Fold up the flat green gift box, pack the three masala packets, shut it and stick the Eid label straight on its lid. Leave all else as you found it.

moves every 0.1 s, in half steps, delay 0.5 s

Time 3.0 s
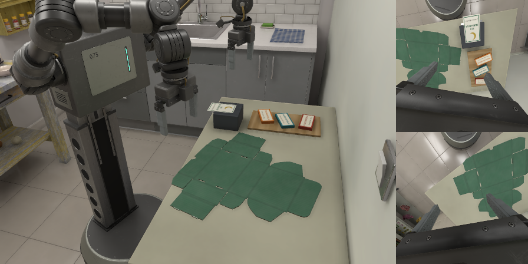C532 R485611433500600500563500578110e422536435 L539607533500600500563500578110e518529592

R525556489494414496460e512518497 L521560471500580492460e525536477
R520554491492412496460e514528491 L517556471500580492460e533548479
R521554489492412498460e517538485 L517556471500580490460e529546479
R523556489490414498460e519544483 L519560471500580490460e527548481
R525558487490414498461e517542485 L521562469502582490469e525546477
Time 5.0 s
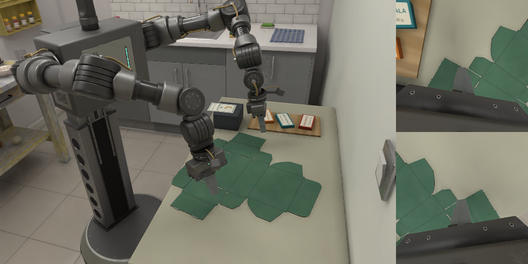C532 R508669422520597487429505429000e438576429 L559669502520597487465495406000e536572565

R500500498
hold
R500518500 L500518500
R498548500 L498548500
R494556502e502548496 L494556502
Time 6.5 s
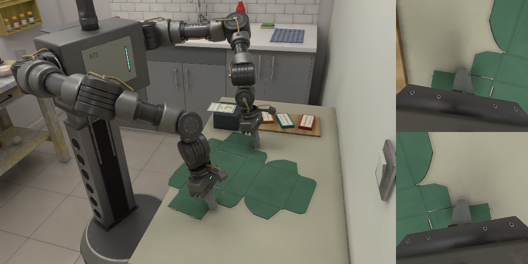C532 R505682423523596487451500413000e436584425 L550682504523597488452500412000e538582564

R486500503502490500500 L453500518500488502500
R486500503500490500500 L455500518500488500500e497494488
R484500503500490500500 L453500518500490500500e495496482
R486500503500492500500 L463500514502492500500e497496488
hold
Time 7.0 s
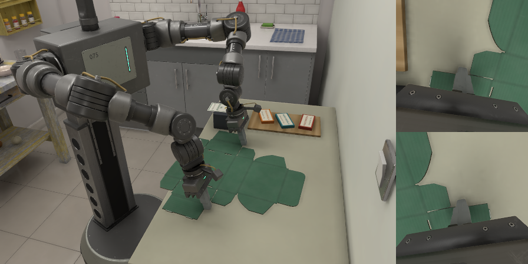C532 R501682424523597490461500408000e433583421 L538682509524597489460500408000e538582565

hold
hold
hold
R494468508512498501540 L496462498490502504540
R483442519526494503500 L492426496480504509540
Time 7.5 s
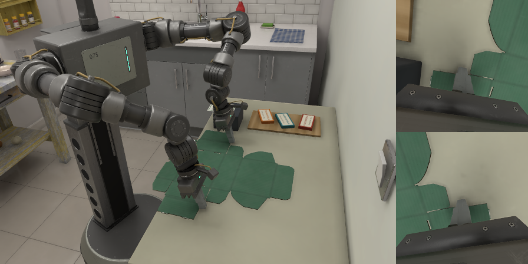C532 R498682425524597492468500405000e430582419 L528682513525596492468500405000e537581562

R464450540546490504500 L486424497469506513540
R445474560564488507500 L478442497463506516540
R437486563576486507500 L476452495459506518532
R435488563578488505500 L476456493459508518500e501520618
R431488565576496497500 L476456495459508518500
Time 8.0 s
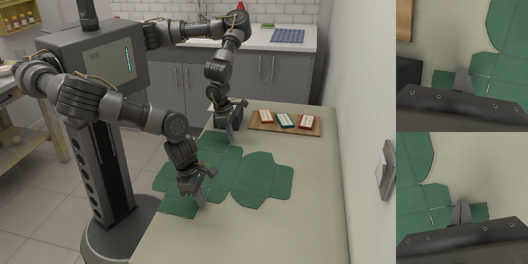C532 R497676426523597501469508405014e427578416 L528674512521596484467492406003e538577570

R425486569575504489500 L476452497457506518500
R423490567567520479500 L474452499457506518500
R425492561559534473500 L476454497459506516500
R427496555552546466500e319612484 L484470497474504509500
R432496549546552464500e326600506 L496488500490502504500
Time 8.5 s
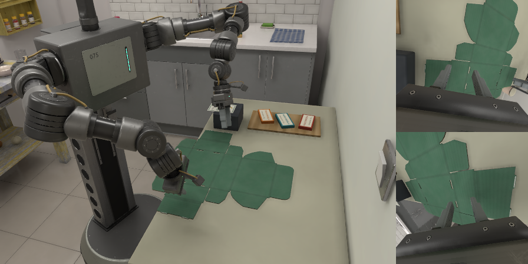C532 R480671443518577561477563426040e408589402 L522660511505586450465454418050e539580600

R434498543542556464500e345594527
R436506539540556466500
R451534528531544475500
R471564517521528485500
R514564511510514490500
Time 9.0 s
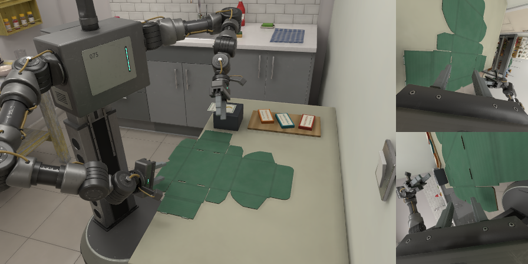C532 R461669459554531578484595474040e366617395 L517651511494570428469431435050e535587620

R548546508 L502502498
R560524509
R552508510
R530500505
hold
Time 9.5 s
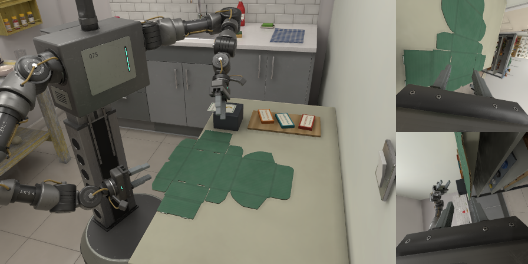C532 R452679465581501559500600499040e349638406 L517651511494570428469431435050e535587620

R500500500
R500500500
R500500500500500500460
hold
hold
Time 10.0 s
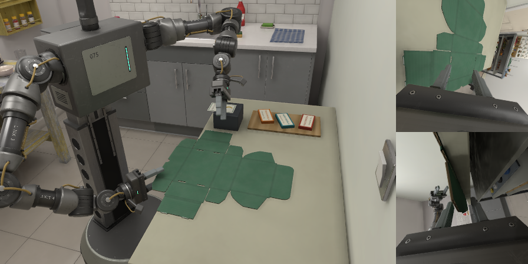C532 R463682467581500559500600500040e358643408 L517651511494570429469431435050e535587619

hold
hold
hold
hold
hold
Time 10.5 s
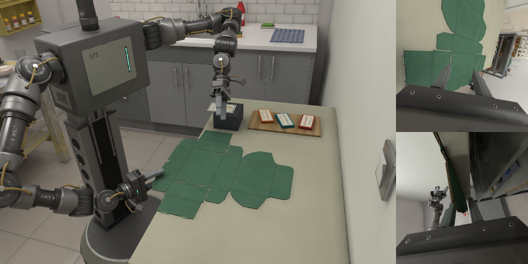C532 R463682467581500559500600500014e358643408 L517651511494570429469431435050e535587620

R494504502496502490500 L499498482492510500500
R486508503493504480500 L498498464484520499500
R480510501489506471500 L496500450478528499500
R474512495488508465500e491528522 L495498440474534499500
R471512485486508463500 L495498434470538499500
R465512474486508463500 L493498430468540499500e515526443
R462510462486508465500 L493498430468540499500e513526437
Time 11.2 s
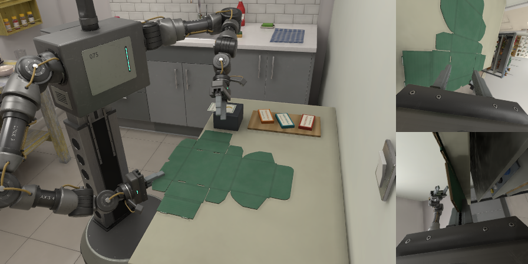C532 R462683467581497558505600498003e357646409 L517651508490567426466428439050e536589618

R460510450487508469500 L495496432468538497500
R459506440487508471500 L495498436470536499500
R459508436489508475500 L495500440472536499500
R457506430491508480500 L495498444472534499500
R459504430493506482500 L494498450474530499500
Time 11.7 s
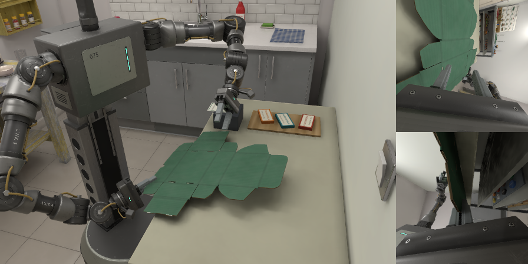C532 R454686463582479554534593484003e352652414 L516651491464547419450417474050e539597605

R465502436493506486500 L494498460480526499500
R474500451494504490500 L495498470486520499500
R485500471498502494500 L499500484492510500500
hold
hold
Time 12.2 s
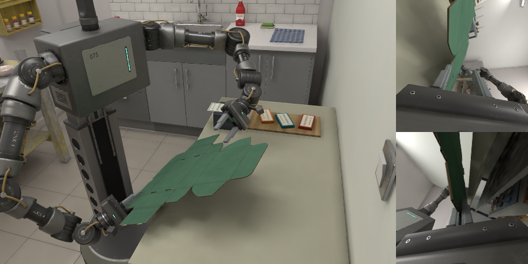C532 R443688446579466551553580472003e346656420 L514651474438526426447417515050e540606584

hold
hold
hold
L473508471500500502480
L444516445502500504500
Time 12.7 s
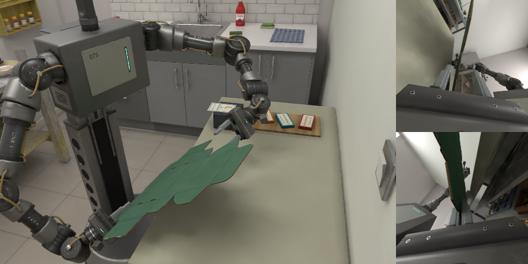C532 R438689437578463551557576468002e345659423 L514651469430520432449419528050e539608577

L431520433
L435518435
L446514448
L460512464
L479506481
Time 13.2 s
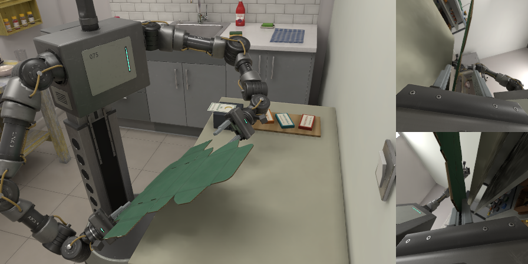C532 R438688437578463551557576468002e345659423 L510652465430520432450418528050e538611571

hold
hold
L500500502
hold
hold
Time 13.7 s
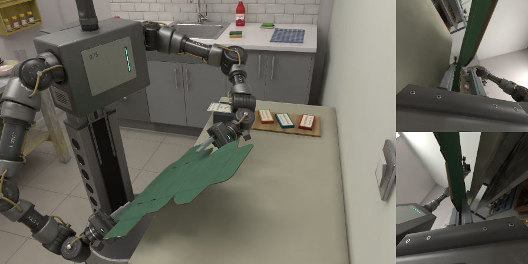C532 R438689437578463551557576468002e345659423 L496656451429520432450418528030e534615560

L500500500500500500470
hold
hold
hold
hold
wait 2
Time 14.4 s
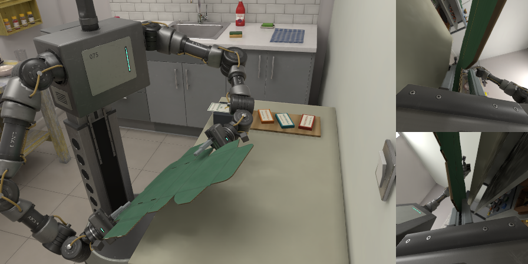C532 R438689437578463551557576468002e345659423 L496656451430520432450418528020e534615560

hold
R510488502515502525500 L516504497494502490500
R518480507530502551500 L532510495489502481500
R518476505535502562500 L532512493487502477500
R520476507537502564500 L530512493487502475500
R520474505537502564500 L526512495487504475500
R520474503537502564500 L522514495487504475500
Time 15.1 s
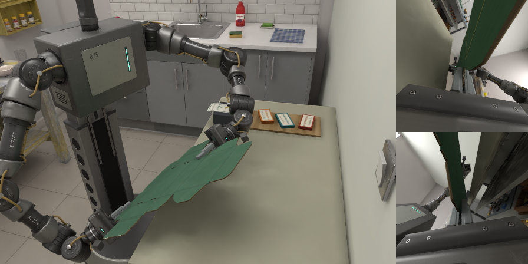C532 R439688438581466549551581472003e343656420 L497656451430521432448420529003e534615560

R520472501537502564500 L520516495487502475500
R522472499537502562500 L516514495487502475500
R524474495539502562500e513440471 L514514495487504475500
R524474493539502564500 L510514494485504475500
R524478491539502562500 L508516496485504475500
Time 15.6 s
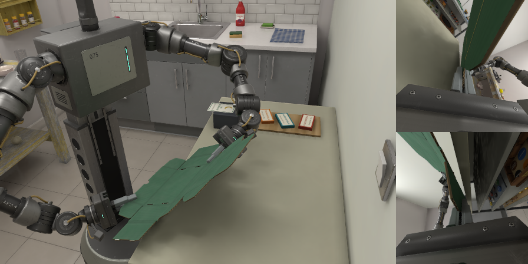C532 R444681439591502541496600503003e335633407 L505660449433526430434436539003e534612557

R526480491539502562500 L506516496485504475500
R527482489539502562500 L504516498487502477500
R529484487539502562500 L502514498485502477500
R529490487541502562500 L500516500485504477500
R529494487541502562500e599480484 L498516500485504477500
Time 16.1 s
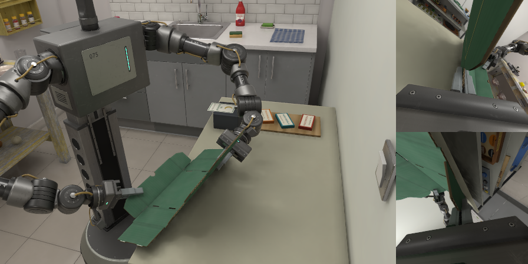C532 R450675437580538547444575535003e338618399 L509664448438531428423457547003e533611556

R529498485541502562500 L498518498485504477500e498498494
R527502487539502562500 L498518500485502479500e498500494
R525508487539504564500 L496518500483502479500
R523510489535504560500 L496518502485502481500
R514508495522502539500 L498510502489502487500
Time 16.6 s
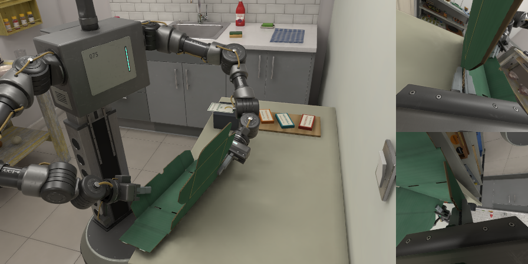C532 R456671434553556564417517554003e359612394 L509668448443534425418480553003e533610556

R506506498
hold
hold
hold
hold
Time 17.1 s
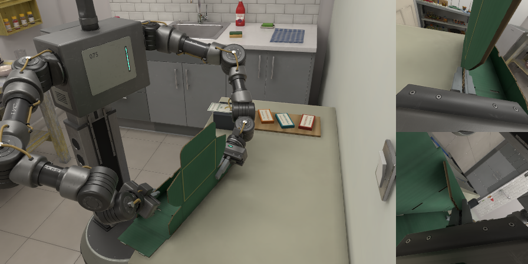C532 R462671431527552581424459551003e386608396 L508673448447534422417501556003e533611555

R500504500500500502511
hold
hold
hold
hold
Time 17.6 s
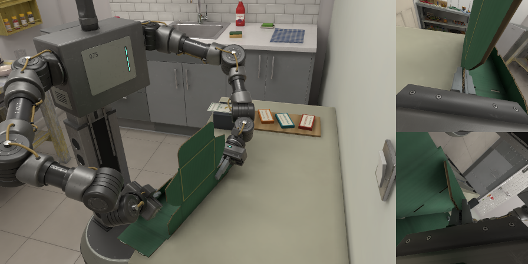C532 R462671431527552581425458551003e387608396 L508673448447534422417501556003e533611555

hold
R483468481486498489500
R464438456471496479500
R453436434465496474500
R459460424467496478500
R492498418473496481500
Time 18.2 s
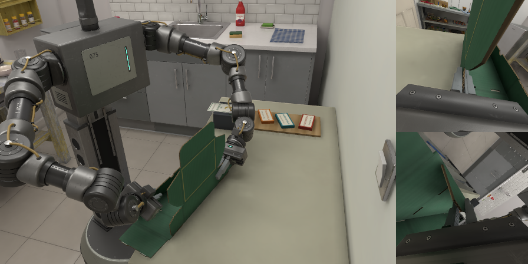C532 R462672431526552581425458551014e387609396 L508673448448534422417501556003e533611556

R526528417479498485500
R544542420484500489500
R550544422488500489500
R555544430
R563542439e628510540
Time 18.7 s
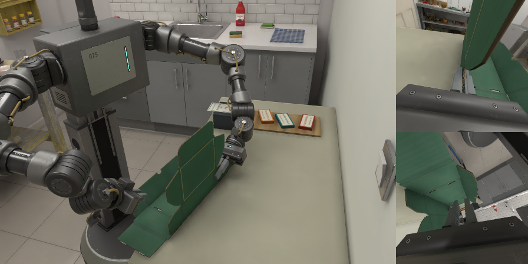C532 R454661413536567566418489556014e372597392 L508672448448534422417502556003e533611555

R572534449498502500500e636520554
R576526459e629542568
R568518499e592538556
R556512557e529510519
R519508577
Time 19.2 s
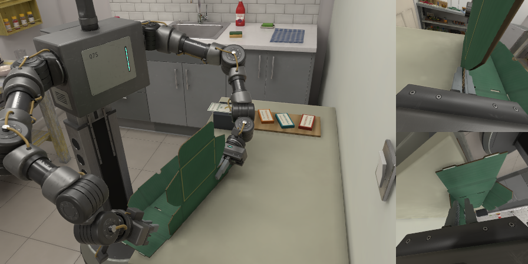C532 R467672393540569561417499556014e396599397 L508672448448534422417501556003e533611556

R471500559500502500500
R446498542500506500500
R450500546500514500500
R467500557500520500500
R489498566500528500500
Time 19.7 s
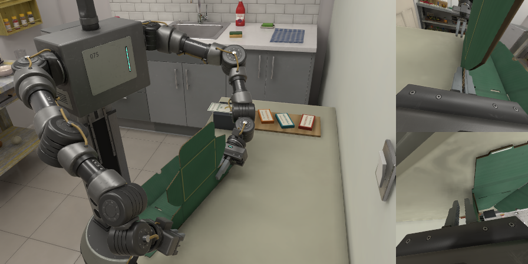C532 R482677398540569560418499557013e411604405 L508673448447534422417501556003e533611555

R511500569502536500500
R529500561502546500500
R544500548502554498500e476536507
R557498533502556498500
R549500522502542498500
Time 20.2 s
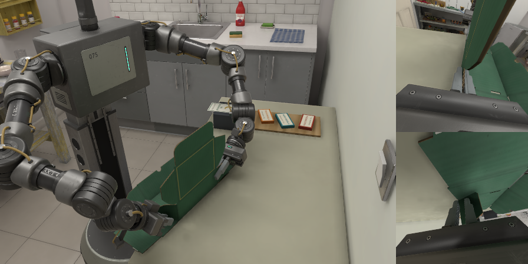C532 R473677412549570552427501569013e380613395 L508673448446534423418501558003e533611555

R528500511502520498500
R490502496500488500500
R447500478500450500500
R416498462500436500500
R404496458502444500500
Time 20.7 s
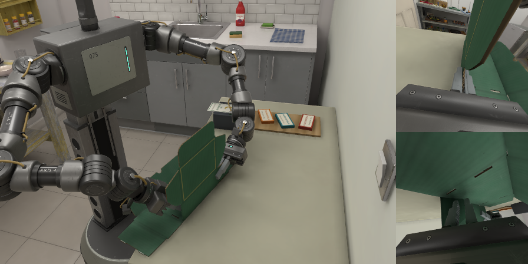C532 R484676423567570526464500593013e376622397 L508673448448534422417501556003e533611556

R400496459502456500500
R396494459500464500500
R389500469500472500500
R384510487500476500500
R391520517500484502500
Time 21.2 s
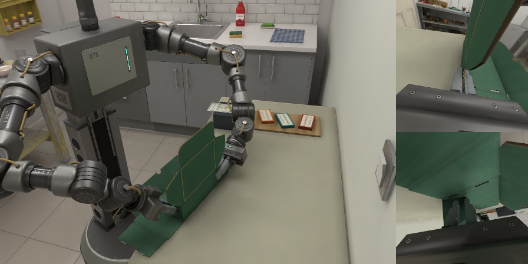C532 R470676417554569547434500575014e372615395 L508673448447534422417501556003e533611555

R406524548e416496506
R451520570502498500500
R519512577
R558500553
R562482499
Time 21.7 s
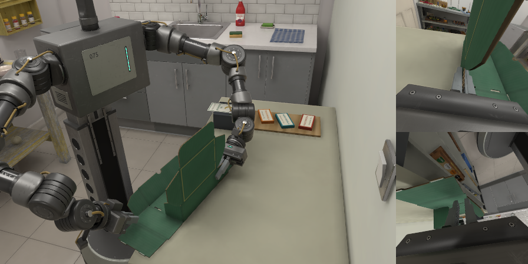C532 R441678412541570559418500557014e356610394 L508673448447534422417501556003e533611556

R559470469500498500500
R559466471
R562468493500492500500
R561472519498484500500
R550480544498478500500
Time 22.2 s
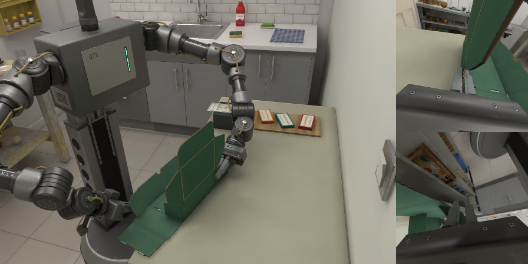C532 R444679425540569560417500556013e356612394 L509673448448534422417501556003e533611556

R531490565500474500500
R511504575500472500500
R495518576500472500500
R489522558500478500500
R495514528
